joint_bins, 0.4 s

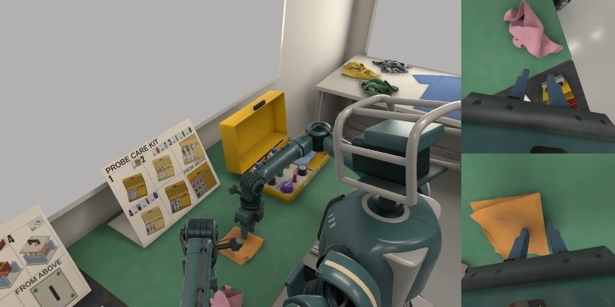R joints 91 26 -103 103 88 -75 75, 426 -57 824, 1 5 -100, 3 -100 -5, 34. L joints 127 76 -112 131 105 -94 -76, 323 293 971, 2 0 -100, -76 65 -1, 33. Torso joints 322. Base. Camera -57 705 1753, 49 -67 -56, -81 -59 0

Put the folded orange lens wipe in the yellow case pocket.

124 127 126 127 124 131 128 80 128 128 128 128 128 128 128 77 128 128 128 128
